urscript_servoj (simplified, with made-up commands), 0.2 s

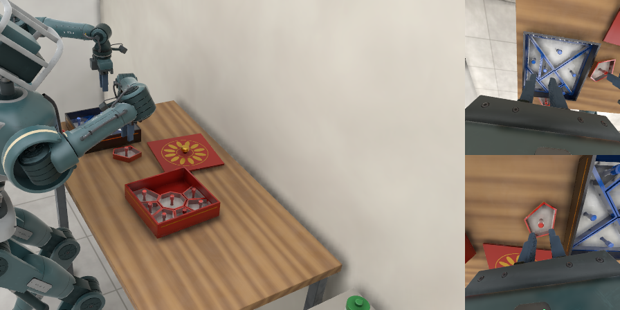R joints 109 -6 -110 79 -66 74 63, 418 100 88, -1 0 -100, -26 97 0, 26. L joints 134 63 -124 107 -71 91 32, 419 330 176, 0 0 -100, -9 -100 0, 26. Torso joints 301. Base. Camera -184 -1435 1103, 48 69 -55, 85 -52 9
right: servoj([1.9107, -0.0965, -1.9112, 1.3855, -1.1466, 1.2903, 1.0999])
right: rq_move(195)
left: servoj([2.3306, 1.1026, -2.1645, 1.8603, -1.2417, 1.5804, 0.5667])
left: rq_move(195)
set_torso([0.301])
set_base([0.000, 0.000, 0.0000])

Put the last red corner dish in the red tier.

right: servoj([1.8992, -0.1021, -1.9352, 1.3894, -1.1553, 1.2596, 1.1025])
left: servoj([2.3292, 1.1042, -2.1652, 1.8617, -1.2430, 1.5784, 0.5667])
set_torso([0.302])
set_base([0.000, 0.000, -0.0001])
